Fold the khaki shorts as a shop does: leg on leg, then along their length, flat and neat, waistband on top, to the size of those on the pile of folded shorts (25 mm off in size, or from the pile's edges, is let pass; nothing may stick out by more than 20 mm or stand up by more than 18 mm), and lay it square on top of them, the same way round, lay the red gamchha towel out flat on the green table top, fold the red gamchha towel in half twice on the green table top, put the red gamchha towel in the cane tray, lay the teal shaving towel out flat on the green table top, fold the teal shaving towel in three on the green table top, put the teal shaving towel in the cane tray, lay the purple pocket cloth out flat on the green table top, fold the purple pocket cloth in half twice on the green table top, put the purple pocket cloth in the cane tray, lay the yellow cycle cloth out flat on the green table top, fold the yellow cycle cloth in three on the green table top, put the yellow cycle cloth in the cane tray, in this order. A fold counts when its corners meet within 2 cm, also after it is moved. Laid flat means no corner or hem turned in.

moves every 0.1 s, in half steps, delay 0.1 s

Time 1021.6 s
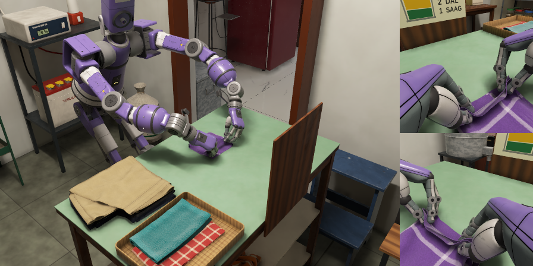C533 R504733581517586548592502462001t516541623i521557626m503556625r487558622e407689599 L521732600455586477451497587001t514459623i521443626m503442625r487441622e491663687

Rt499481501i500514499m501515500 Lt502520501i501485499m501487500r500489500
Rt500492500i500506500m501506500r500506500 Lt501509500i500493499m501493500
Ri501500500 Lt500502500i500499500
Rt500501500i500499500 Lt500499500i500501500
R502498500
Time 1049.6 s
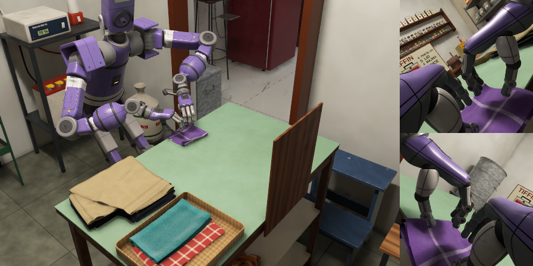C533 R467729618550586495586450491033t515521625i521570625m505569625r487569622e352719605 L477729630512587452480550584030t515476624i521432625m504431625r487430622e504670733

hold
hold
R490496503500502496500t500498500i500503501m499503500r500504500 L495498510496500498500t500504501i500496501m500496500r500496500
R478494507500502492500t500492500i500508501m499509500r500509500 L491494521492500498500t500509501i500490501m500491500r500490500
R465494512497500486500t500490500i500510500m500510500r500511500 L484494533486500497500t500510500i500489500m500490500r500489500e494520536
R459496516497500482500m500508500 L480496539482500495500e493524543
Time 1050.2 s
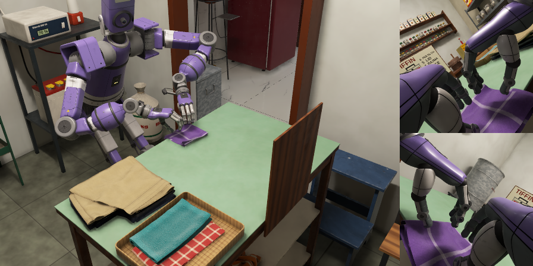C533 R464728619553584494584446490040t515520625i521575626m504575626r487575622e346720607 L476728632513585448480553582041t515481625i522425626m504425625r487424622e504673737

R455502519497500478500 L476502541478500493500
R459508520498500474500 L476508537476498493500t500502500
R463518518498500470500 L476518535472500494500
R469526518496500468500 L478528531469500492500
R477532515492500468500 L481534521469500488500
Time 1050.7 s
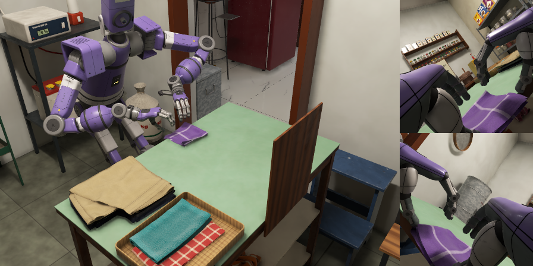C533 R455729624571570492570429492052t515514625i521580625m504580626r487581622e329724622 L470729641517571432483570569052t515487624i522420625m504420625r487419622e499685748

R485534513488500469500 L485534511471500484500
R492536508486500469500 L490532505471502482500
R498536506484500471500 L492534500473502482500e487544477
R504538504482500473500 L496538496475502479500e488542467
R510540499480500475500 L503540490476500475500
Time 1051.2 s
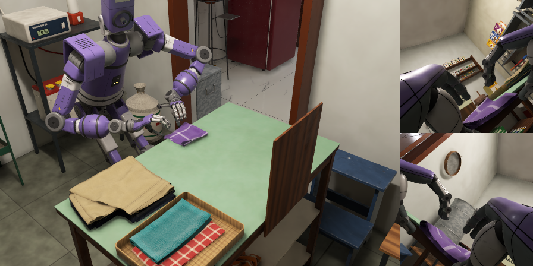C533 R452737626587547486548412502052t515514625i521580625m504581626r487581622e328732647 L467737643525548416495587549052t515487624i522420625m504420625r487419622e495698744

R519528491480500475500 L511528483480500475500
R525514484481500477500 L519514479481500477500
R527506480485500481500 L523506477485500483500
R525502482487500487500 L521504479489500487500
R515500489
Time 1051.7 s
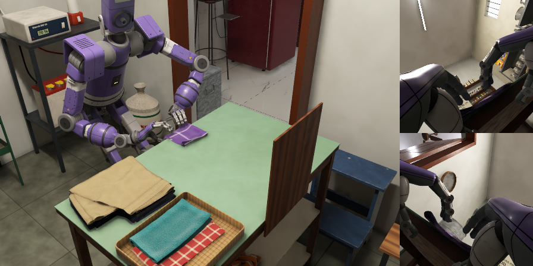C533 R458742623594527480530406516052t515514625i521580625m504581626r487581622e339738652 L472742638532527409513594533052t515487624i522420625m504420625r487419622e493704736

R506500496498500498500 L504500496498500498500
hold
hold
R498496500 L500498502500498498500
R498492502 L500492502
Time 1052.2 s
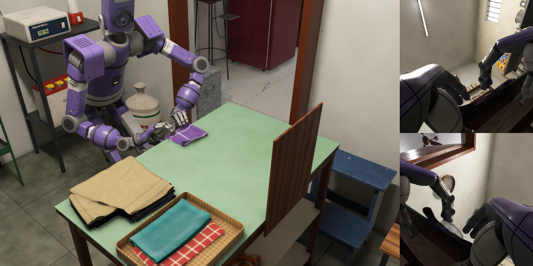C533 R459742622595525479528406518052t515514625i521580625m504581626r487581622e340738651 L472742637533525409515594531052t515487624i522420625m504420625r487419622e492704736

R496488502498500498500 L498486502498500498500
R496484502 L498484500
R496482502 L498482500
R498482502 L498482502
R500482502502500502500 L498482502502500502500
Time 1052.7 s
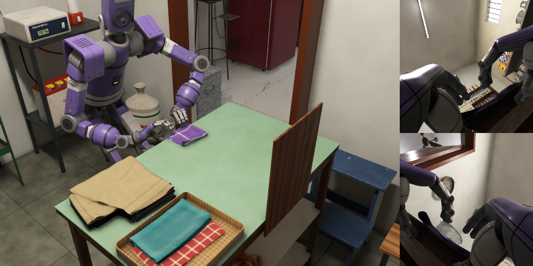C533 R458738622595524479528406519052t515514625i521580625m504581626r487581622e338737651 L472738638533524409516594530052t515487624i522420625m504420625r487419622e493703737

R500482500504500504500 L500482500504500504500e508484506
R500482500504500506500 L500482498504500506500e508482504
R500484498504500506500 L500484500504500506500
R502488498504500504500 L502488500504500506500
R502492500 L502492500
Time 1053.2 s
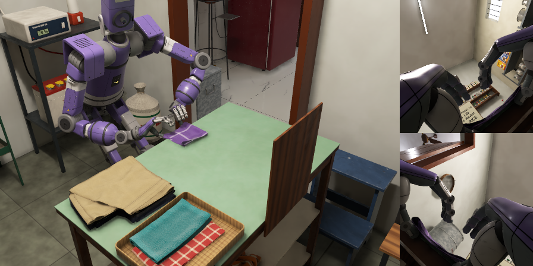C533 R458734622594528480531406516052t515514625i521580625m504581626r487581622e336736648 L472734638532528410512593534052t515487624i522420625m504420625r487419622e495699739

R500496500502500502500 L502496498
R500498500
hold
hold
R500500498t500504500i500497500m500497500r500497500 L500500502502500502500t500497500i499503500m500503500r500503500
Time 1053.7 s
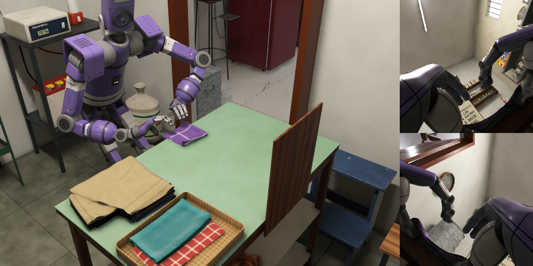C533 R459733622594529480532407515052t515514625i521580625m504581626r487581622e336736648 L472733637532529410511593534052t515487624i522420625m504420625r487419622e495699739

R498502498502500502500t500506500i500495500m500495500r500495500 L502502502504500504500t500494500i499505500m500505500r500505500
R498504498504500504500m500495500r500495500 L502502502504500504500r500505500
R498504498504500506500t500505500i500495500m500495500r500495500 L502502502502500504500t500495500i500505500m500505500r500505500
Rt500505500i500495500m500495500r500494500 L502502502502500504500t500496500i500504500m500505500r500506500
R500500498502500504500m500495500r500494500 L502502502504500504500t500496500i500504500m500505500r500506500
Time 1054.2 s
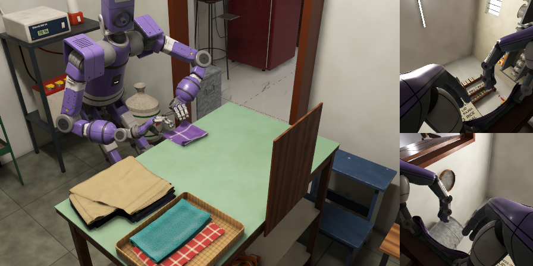C533 R458734622593532481535407513038t515521625i521573625m504574626r487574622e335735647 L473734638531533411508593537039t515481624i521426625m504427625r487426622e495698740

R500500498504500504500t500505500i500496500m500495500r500494500 L502502500504500504500t500496500i500504500m500505500r500506500
R500502498504500504500t500505500i500495500m500495500r500494500 L502500500504500504500t500496500i500504500m500505500r500506500
R500502498504500504500t500506500m500495500r500494500 L502500500502500504500t500496500i500504500m500505500r500506500
R500500498502500504500t500506500i500495500m500494500r500494500 L502500502502500504500t500496500i500504500m500505500r500506500
R500500498502500504500t500506500i500495500m500494500r500494500 L502502500504500504500t500495500i500504500m500505500r500506500
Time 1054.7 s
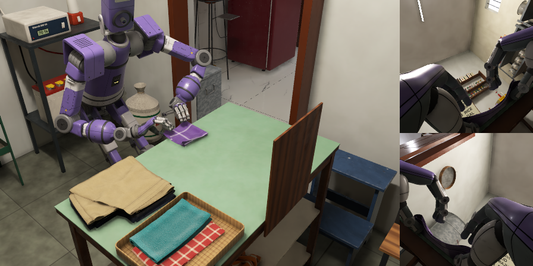C533 R458734621591536482538408510023t515528625i521567625m504566626r487564622e334735645 L473734638530537412505592540027t516475625i521432625m504434625r487435622e496697741

R500500500504500504500t500505500m500494500r500494500 L500500500504500504500t499495500i500504500m500505500r500506500
R500502500504500504500t499506500i500495500m500494500r500494500 L500500500502500504500t499495500i500504500m500505500r500506500
R500502498504500504500t499506499i500495500m500494499r500494500 L502502502502500504500t499495500i500504500m500505500r500506500
R500502498502500504500t500506499i500495500m500494499r500494500 L502502502504500504500t500495500i500504500m500505500r500506500
R498500498502500504500t500506500i500495500m500495500r500494499 L502500500504500504500t500495500i500504500m500505500r500506499
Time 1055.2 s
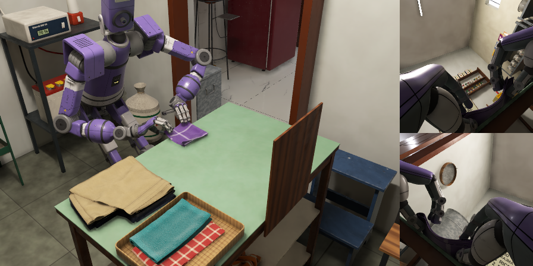C533 R458735621590540483541409507006t515537624i521559625m504556625r487555622e333734643 L473735638528541413502590543013t515468625i521438625m504442626r487444622e496696742

R498500498504498504500t500504500i500495500m500496500r500494499 L502500500504500504500t500495500i500504500m500505500r500506499
R500502498504500506500t500504500i500495500m500496500r500494500 L502502502504500504500t500494500i500504500m499505500r500506500
R500502498504500506500t500507500i500494500m500495500r500495500 L500502502502500504500t500494500i500505500m499505500r500505500
Ri500493499m500494499 L500502500502500504500t500494500i500505500m500506500
R498502498502500504500t500505499i500492498m500493499 L502504500504500506500t500493499i500505500m500507499
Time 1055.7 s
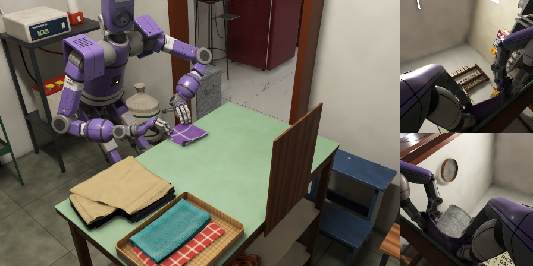C533 R458735621589544485545411504000t515538626i521555627m504553627r487547622e332733641 L474735639527544414499589545002t515463625i521444626m503448627r487452622e496695743

R500502498504500504500t501512497i499492498 Lt500492499i500506500
R500502498504500504500t502527490i498484494m501490495 L502502502502500504500t500496499i500507499m500504498
R500500498502500504500t504541482i497478490m502488493 L500500500502500504500i500508498
R500500500t505545478i498474488m502486492 Lt501481494i499510496m502508496
Lt503470488i499515493m502511494
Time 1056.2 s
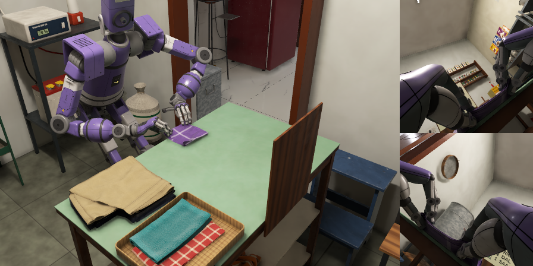C533 R458736620587547486548412502000t516539626i522553627m506553628r487547621e332732639 L474735639525547416496588548000t515464626i521448626m503449627r487453622e496695744

Lt502475491i499511495m501510495
hold
Lt501476491
Li498513495
Lt502475490
R502494498502500502500 L504494500502500502500t502474490
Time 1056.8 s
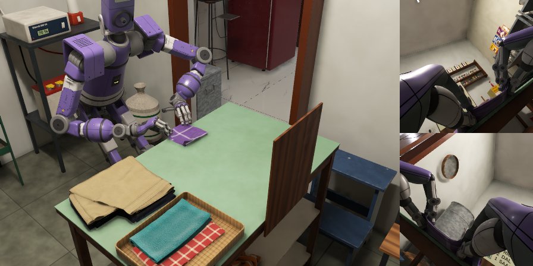C533 R458736621587547486548412502000t515539626i521553626m504552627r487547621e332732639 L474736639525547416496588548000t515462626i522447626m502449627r487453621e496695744

R504484494506500506500 L506484498506500506500i498514494
R509468489511500511500 L512468493511500511500t502473489m502511495e512468507
R513456487513500515500 L515456489513500515500t503471488i498516493m502512494e517456509
R515448485513500517500 L517450487515500517500t504467485i499518492
R517446483513500515500 L519446485513500515500t504464483i499520491m504513493
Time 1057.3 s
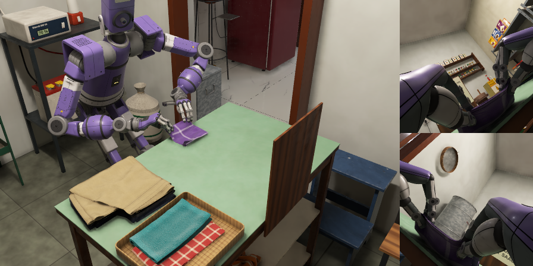C533 R460728618582556491556417494000t515539626i521553626m504552627r487547621e333728625 L476728637520557420487582555000t515462626i519447626m501450627r487453621e499687746

R519448481511500513500 L521446483511500513500t505462481i500522490
R521450481509500512500 L525448482511500511500t505460479i501523489m504514492
R521448481509500512500e532456426 L523450481511500511500
R521448481509500512500 L523450481509500510500
R521452479509500510500 L523450481509500510500e510450493
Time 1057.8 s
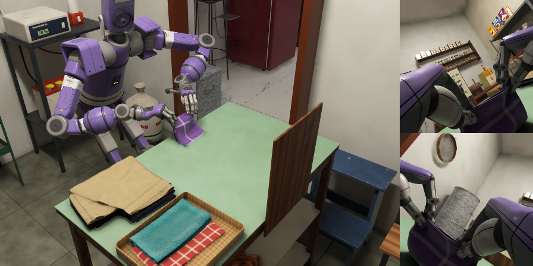C533 R465715614575565496565425487000t515539626i521553626m504552628r487547621e341718607 L482715632513566426479575563000t517461626i521446626m503451627r487453621e502677746

R523452479509498510500 L525450480509500510500
R523454479509500510500 L523452481506500508500
R523450479506500508500 L523452481506500508500
R523452481506500508500 L523452481506500508500
R523450481506500508500 L523450481506500508500
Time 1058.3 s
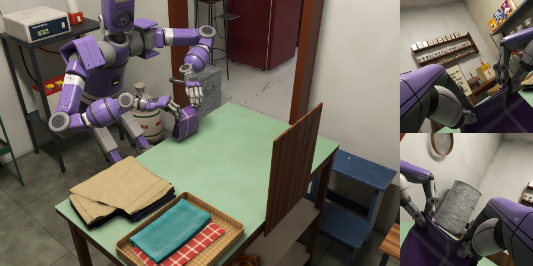C533 R471703609570571501570431482000t515539626i521553626m504553628r487547621e350708595 L487703627508572431473569568000t517461626i522446626m504451627r487453621e503665745

R521450481506500508500 L523450481506500508500e501448488
R519448483506500508500 L521450483506500508500
R519450483504500506500m501484491 L519450485506500506500
R519448485504500506500 L517448485506500506500
R515454487504500506500 L515452487504500506500
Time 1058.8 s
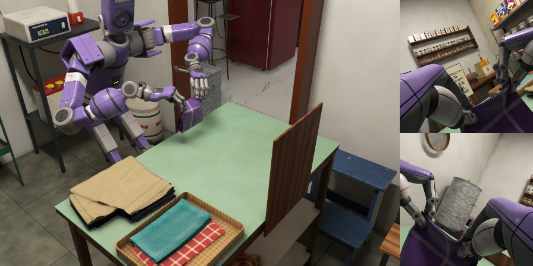C533 R476690604566575505574437478000t514539626i521552626m503552627r487547621e359699589 L492690623504576435469563571000t517461626i522446626m504450627r487453621e503653742

R511462489504500504500 L511462489504500504500
R508476494 L508476494502500502500
R504488498502500502500 L504490498
R500498500
hold
